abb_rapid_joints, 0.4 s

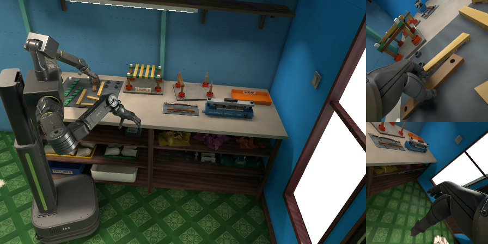R joints 135 79 -119 128 78 -73 50, 451 -300 276, 0 0 -100, 100 0 0, 81, tips 13 -10 103, 18 89 104, 3 90 105, -11 90 102, -24 88 86. L joints 58 103 -97 80 152 -33 -77, 326 621 31, 0 1 -100, -97 24 0, 23, tips 14 -20 105, 18 -56 106, 4 -56 105, -11 -53 103, -23 -51 92. Torso joints 698. Base. Camera 271 -1468 1184, 31 74 -59, 94 -32 8
T_ROB_R: MoveAbsJ [135.4,79.2,-119.1,127.8,78.2,-72.8,50.1], vmax, fine, tool0;
T_ROB_R: g_MoveTo 80.6;
T_ROB_R: Set_thumb [12.5,-10.4,103.3];
T_ROB_R: Set_index [17.7,89.0,104.3];
T_ROB_R: Set_middle [3.3,89.6,105.3];
T_ROB_R: Set_ring [-10.5,89.9,102.2];
T_ROB_R: Set_little [-23.7,87.8,85.8];
T_ROB_L: MoveAbsJ [57.9,102.6,-97.3,80.1,152.5,-33.2,-77.2], vmax, fine, tool0;
T_ROB_L: g_MoveTo 23.1;
T_ROB_L: Set_thumb [13.6,-20.1,104.7];
T_ROB_L: Set_index [17.8,-56.0,105.9];
T_ROB_L: Set_middle [3.7,-55.6,105.2];
T_ROB_L: Set_ring [-10.6,-53.1,102.7];
T_ROB_L: Set_little [-23.5,-51.5,91.6];
Set_torso [697.7];
Set_base [0.0,0.0,0.0];

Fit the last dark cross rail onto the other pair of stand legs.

T_ROB_L: MoveAbsJ [53.8,110.8,-81.2,86.2,140.6,-41.8,-62.5], vmax, fine, tool0;
T_ROB_L: g_MoveTo 8.3;
T_ROB_L: Set_thumb [12.6,-30.1,101.8];
T_ROB_L: Set_index [17.8,-48.8,103.8];
T_ROB_L: Set_middle [3.7,-53.1,104.5];
T_ROB_L: Set_ring [-10.6,-50.9,101.6];
T_ROB_L: Set_little [-23.4,-51.4,91.6];
Set_base [0.1,0.0,0.0];
